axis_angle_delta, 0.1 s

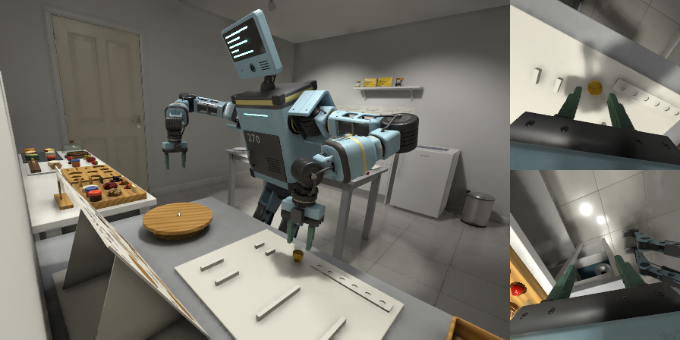R 412 -282 938, -1 0 -100, -100 -1 1, 70. L 341 481 871, -1 0 -100, -30 96 0, 48. Base. Camera 842 880 1237, -61 -75 -25, -78 62 5

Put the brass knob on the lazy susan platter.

right position: 0.0 0.0 0.0
left position: 0.1 0.0 -2.0; rotation: -0.02 -0.14 0.99 3.5
base: 0.0 0.0 0.0
